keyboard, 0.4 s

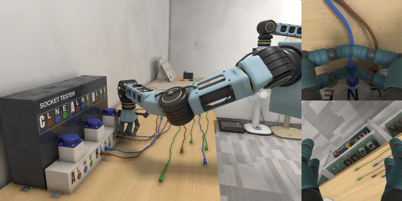R 559 147 1110, 0 100 0, -81 0 -59, 112, tips 19 -66 131, 19 66 131, -19 66 131, -19 -66 131. L -90 401 878, 1 100 -1, -30 0 -96, 0, tips 19 5 108, 19 -7 109, -19 -10 107, -19 10 107. Base. Camera 416, 0 26 97, 100 0 0

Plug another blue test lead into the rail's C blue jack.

R> d1 L> a7 f1 w2
